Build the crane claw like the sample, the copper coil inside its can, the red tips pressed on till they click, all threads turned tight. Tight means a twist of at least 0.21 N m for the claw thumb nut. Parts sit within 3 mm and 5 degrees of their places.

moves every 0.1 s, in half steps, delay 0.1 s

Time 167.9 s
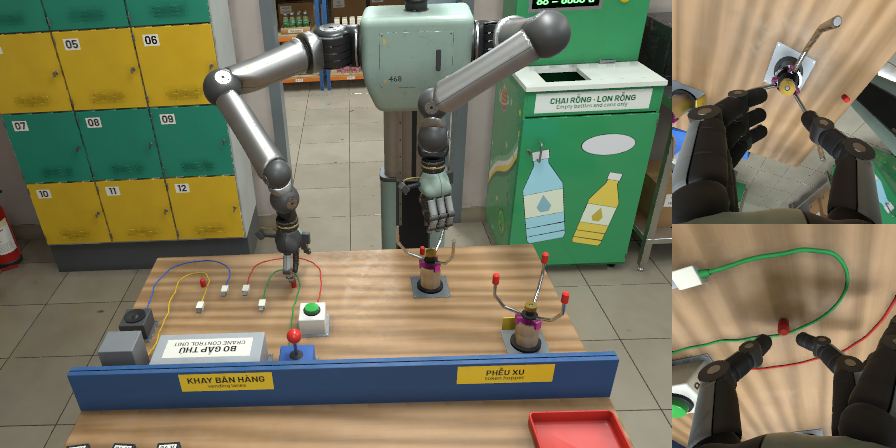C530 R455734587500600500517500598025t500478645i523602629m500521646r477597634e418613629 L551690580502600494465506593037t500528645i523474647m500473646r477474646e610574582

L545450475488448490500
L561458466488440490500
L580462457486436494500
L594466449485434495500
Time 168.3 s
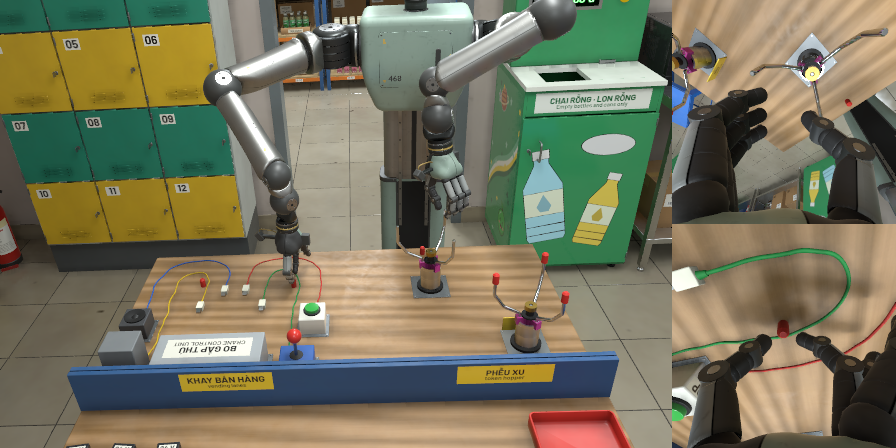C530 R455735587500600500517500598025t500478645i523602629m500521646r477596635e418613629 L559681575512599489436516575036t500528645i523474647m500474646r477474646e613569584

L604472448486438499500e571486519
L608474446487440504500
L608480449490442507500
L611484449493440510500
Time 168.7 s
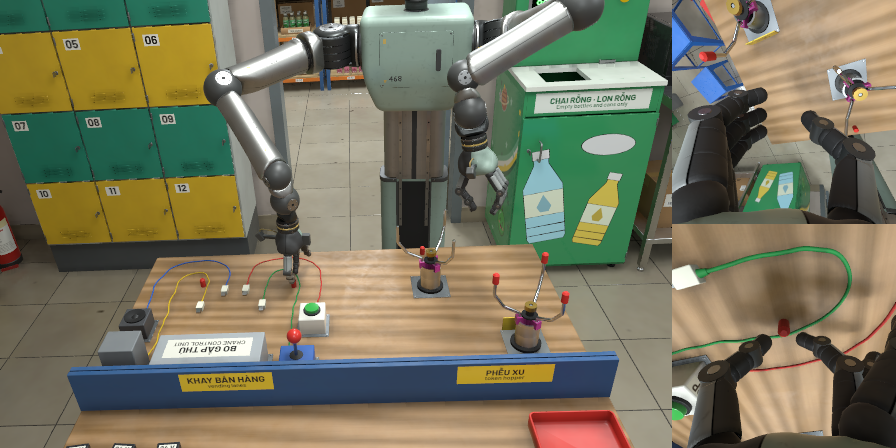C530 R455735587500600500517500599025t500478645i523602629m500521646r477596635e418613629 L584674561518597487407521530036t500528645i523474647m500474646r477474646e635567590

L611488449495440513500
L608490452498440515500
L604494456501438518500e575522537
L594496463503440521500e561522534
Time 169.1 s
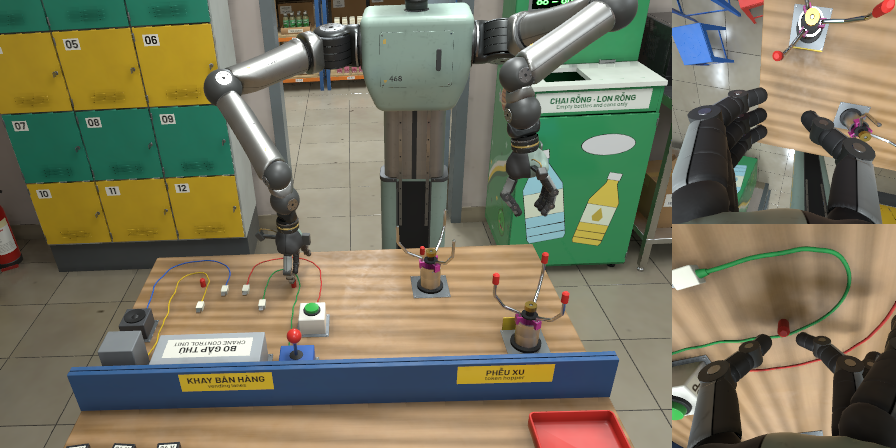C530 R455735587500600500517500598025t500478645i523602629m500521646r477596635e418613629 L608672550512599492402511483036t500528645i523474647m500474646r477474646e655571598

L575498472506446519500
L556500481508454517500
L540504488507474510500
L532506490503490503500
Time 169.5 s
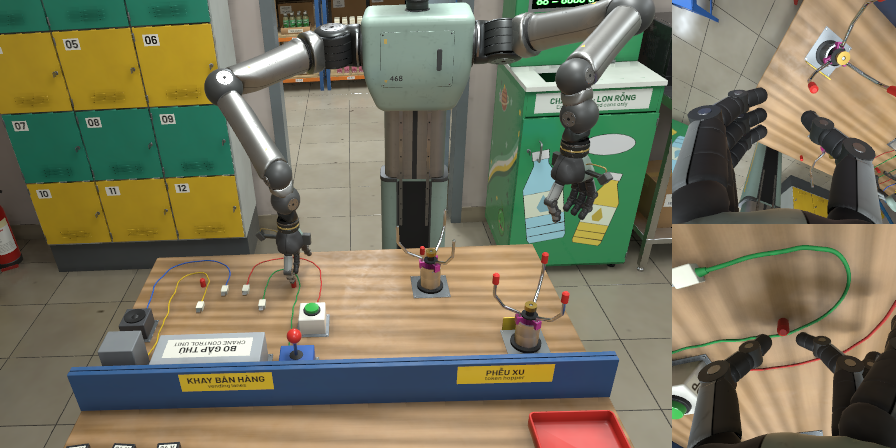C530 R456734587500600500517500598025t500478645i523602629m500521646r477596635e418613629 L624672544500600500415500447036t500528645i523474647m500474646r477474646e664576603

L516502496
L504498502
hold
R500498503
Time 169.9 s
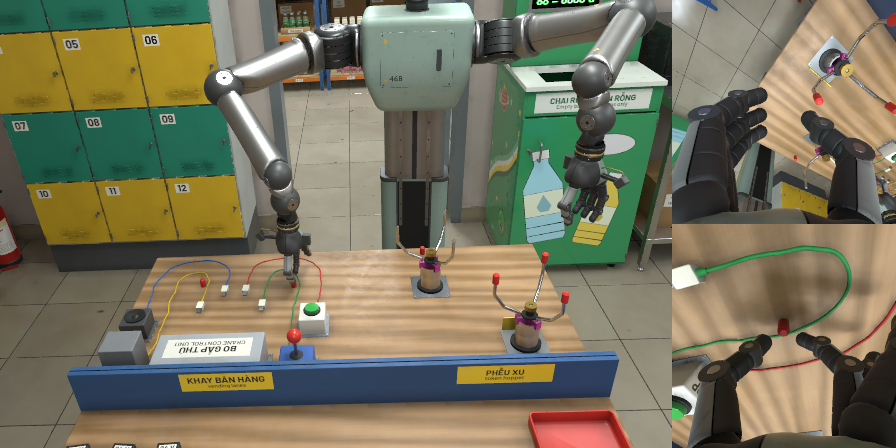C530 R455735587500600500517500599025t500478645i523602629m500521646r477596635e418613629 L627673543500600501416500446036t500528645i523474647m500474646r477474646e664576603

hold
hold
L499500501
L497500503
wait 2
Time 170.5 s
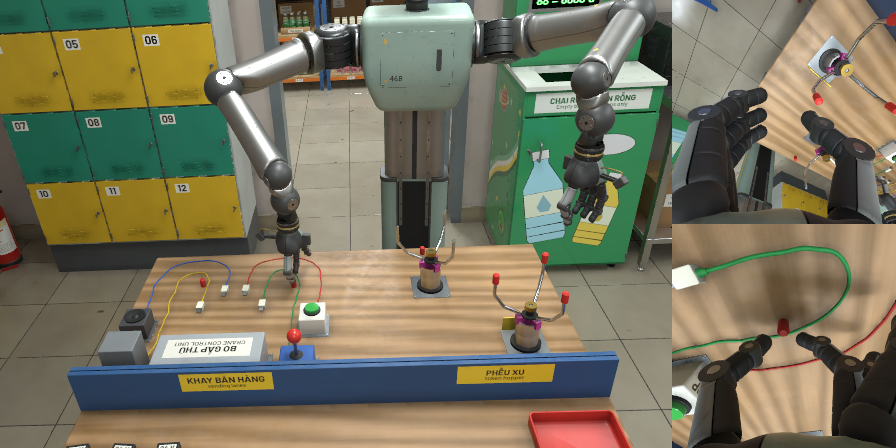C530 R455734587500600500517500599025t500478645i523602629m500521646r477596635e418613629 L626673543500600501416500446036t500528645i523474647m500474646r477474646e664576603

hold
R500504503
R498512504
R496518504
R497522503499502501500t500501500m500499500r500507494
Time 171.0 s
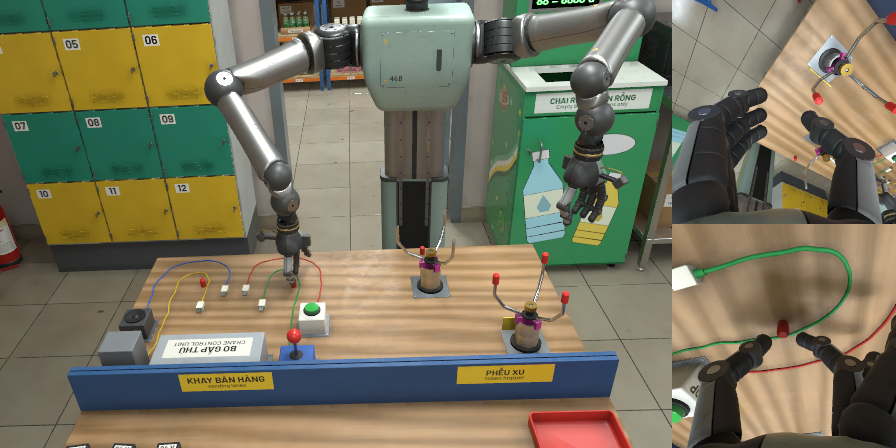C530 R455736588500600500517500598025t500478645i523602629m500521646r477596635e419615629 L626673543500600500416500446036t500528645i523474647m500474646r477474646e664576603

R500520503t500504500m500496500
R500512503500500500500
R499504501t500504500m500496500
Rt500504500m500496500
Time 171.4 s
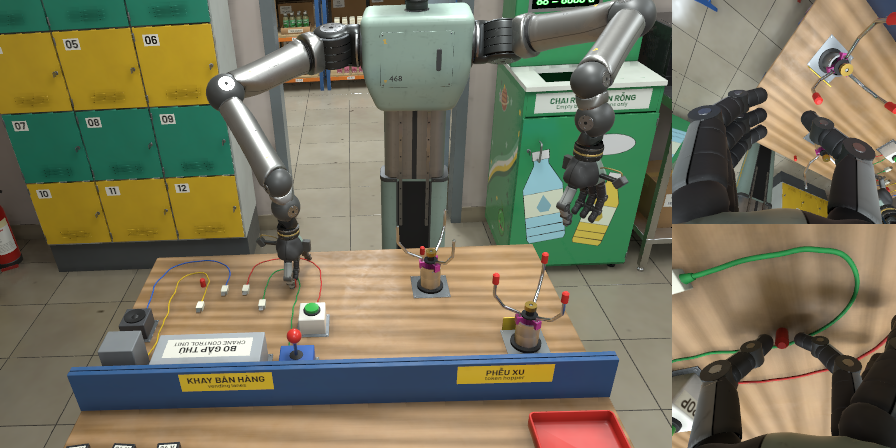C530 R455740587500600500518500598019t500481645i523602629m500518646r477600631e420617628 L626673543500600501416500446036t500528645i523474647m500474646r477474646e664576603

Rt500504500m500496500
Rt500504500m500496500
Rt500504500m500496500
Rt500501500m500499500
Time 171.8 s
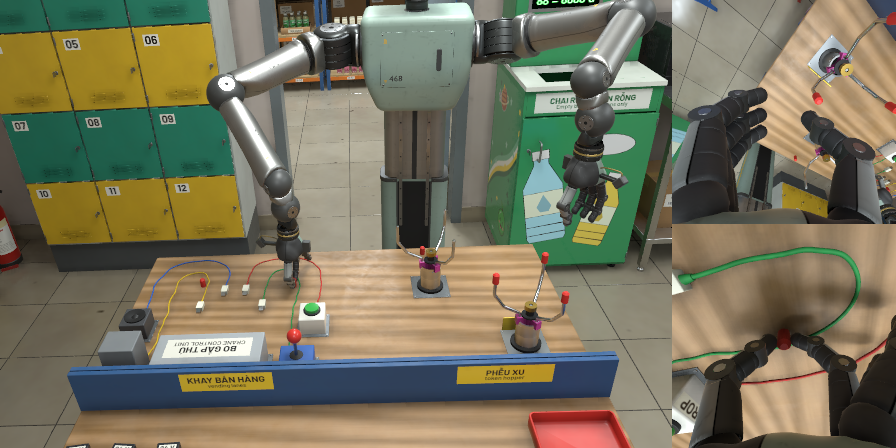C530 R455740588500600500518500598013t500484645i523602629m500514647r477601631e420617628 L626673543500600501416500446036t500528645i523474647m500474646r477474646e664576603

Rt500503498i500498502m500493497r500501499
Rt500506497i500496504m500488495r500498502
Rt500508497i500494505m500486494r500494505
Rt500508497i500494505r500492506
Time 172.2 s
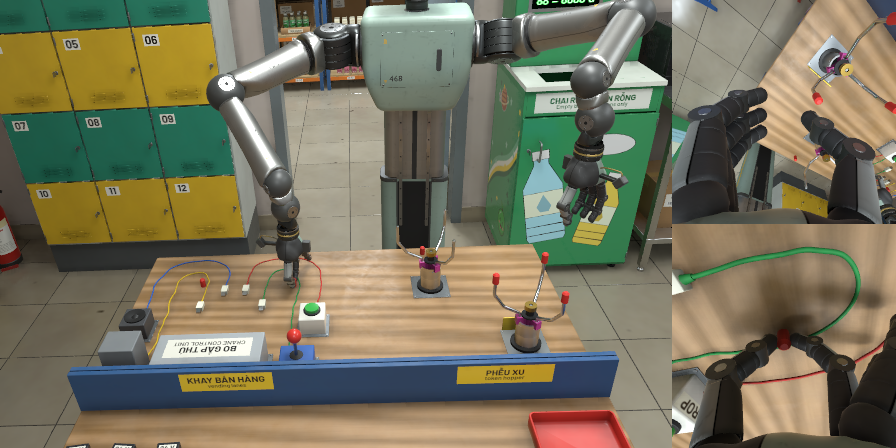C530 R455740588500600500518500598010t500485644i523600631m500512646r477599632e420617628 L626673543500600501416500446036t500528645i523474647m500474646r477474646e664576603

Rt500509497i500494505r500492506
Ri500494505r500494504
Rt500508497i500493505r500494504
hold
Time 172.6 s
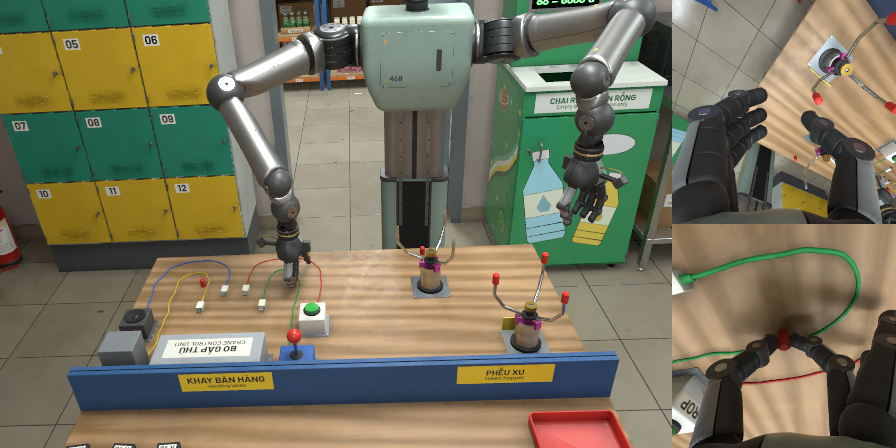C530 R455740588500600500518500598009t500486644i523593637m500512646r477591639e420617629 L626673543500600501416500446036t500528645i523474647m500474646r477474646e664576603

Rm500487494r500495503
Ri500496502
Ri500495503r500497502
hold
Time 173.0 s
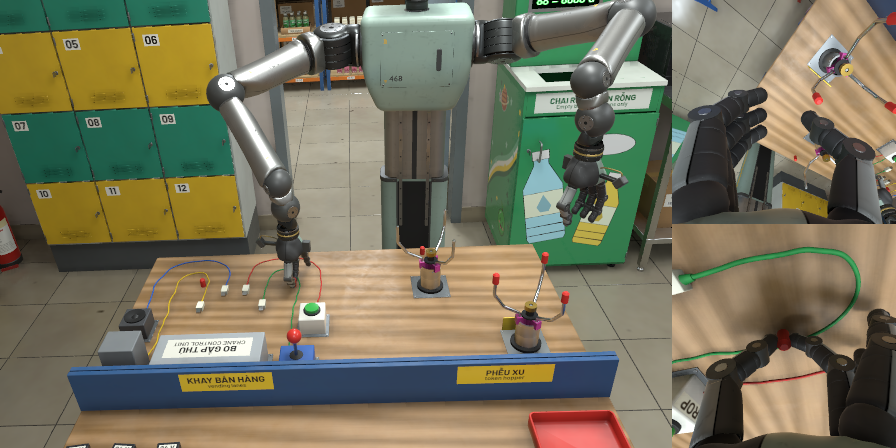C530 R455740588500600500518500598009t500486644i523586641m500512646r477585642e420617629 L626673543500600501416500446036t500528645i523474647m500474646r477474646e664576603

R500496503t500513494i500497502m500479490r500499500
R500488503t500518491m500472484r500501499
R503472500500498500500t500519491m500471484r500500499
R507452499500494500500r500497501
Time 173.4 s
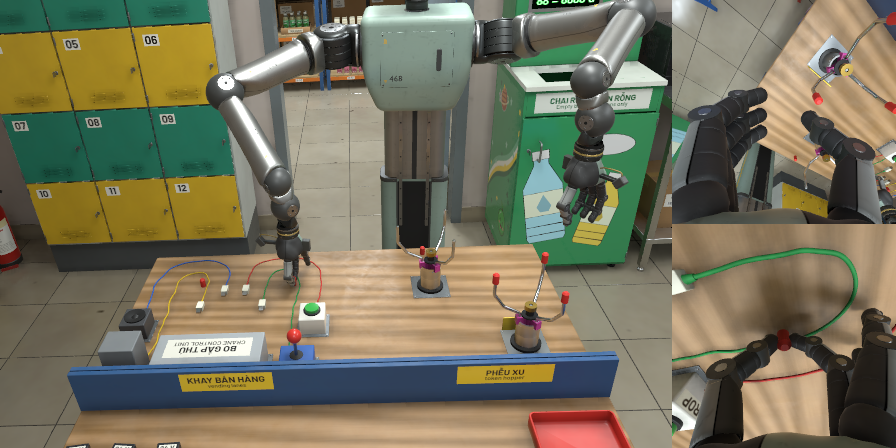C530 R455739588500600500518500598008t500486644i523584643m500512646r477585642e419616629 L626673543500600501416500446036t500528645i523474647m500474646r477474646e664576603

R527438494501486499500r500496502
R551432488503476497500r500495503
R574430480504472496500e529466454
R590432477503474497500e539468445
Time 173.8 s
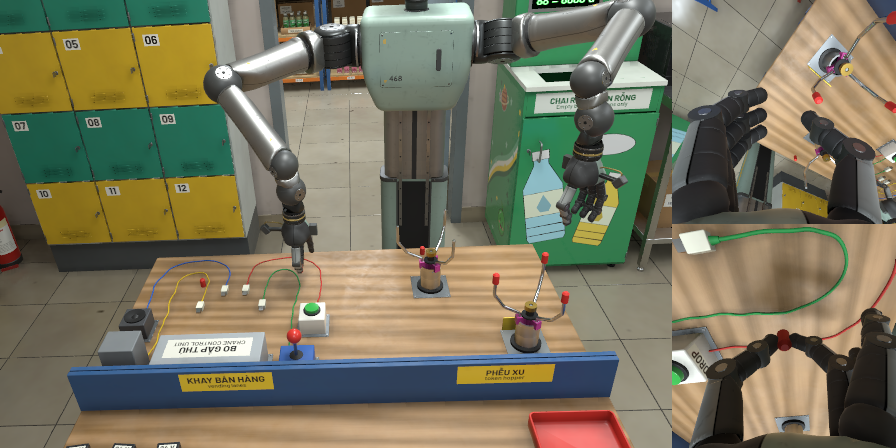C530 R465723585502600502502498600008t500487644i523583643m500512646r477580645e421608625 L626673543500600500416500446036t500528645i523474647m500474646r477474646e664576603

R597436476501476499500e549470438
R603438476501478499500
R603440476501480499500
R603442476501482499500
